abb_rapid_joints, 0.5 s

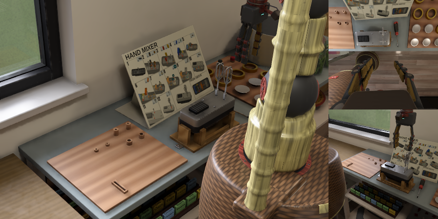R joints 50 5 32 97 0 46 -48, 367 -394 346, 0 0 -100, -3 -100 0, 70. Torso joints 377. Base. Camera -334 888 1038, 53 -64 -55, -75 -66 5
MoveAbsJ [49.7,5.1,32.3,96.7,0.3,45.7,-48.3], vmax, fine, tool0;
g_MoveTo 70.3;
Set_torso [377.4];
Set_base [0.0,0.0,0.0];

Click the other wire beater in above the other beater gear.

Stop;
